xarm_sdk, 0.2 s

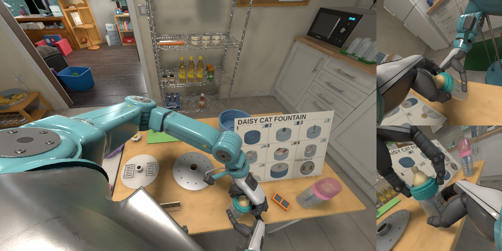R 348 17 55, 41 80 -44, 89 -45 -1, 50, tips 16 12 124, 21 77 125, 5 78 125. L 347 18 131, 0 0 -100, -6 100 0, 56, tips 15 -11 124, 24 -83 126, 6 -82 125. Base. Head 40 45. Camera 112 52 642, 54 45 -71, 64 -76 0
right.set_servo_cartesian([348.2, 16.9, 55.3, -179.3, -64.0, 62.4])
right.set_gripper_position(443)
right.move_thumb(15.7, 12.4, 124.3)
right.move_index(21.4, 76.8, 125.2)
right.move_middle(4.7, 77.9, 125.2)
left.set_servo_cartesian([347.0, 17.6, 130.9, 179.8, -0.2, -176.5])
left.set_gripper_position(494)
left.move_thumb(15.3, -11.3, 124.4)
left.move_index(24.2, -82.6, 125.7)
left.move_middle(6.0, -81.5, 125.5)
base.move(0.0, 0.0, 0.0)
head.move(40.1, 45.2)

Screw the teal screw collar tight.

right.set_servo_cartesian([348.1, 17.0, 55.2, -179.2, -64.1, 62.3])
right.set_gripper_position(312)
right.move_thumb(18.4, 49.5, 114.4)
right.move_index(20.4, 54.5, 119.7)
right.move_middle(4.4, 63.4, 121.2)
left.set_servo_cartesian([345.9, 16.9, 130.2, 179.9, -0.3, -171.8])
left.set_gripper_position(427)
left.move_thumb(15.2, -12.7, 124.4)
left.move_index(24.2, -77.5, 125.7)
left.move_middle(6.0, -76.4, 125.5)
base.move(-0.1, -0.2, 0.0)
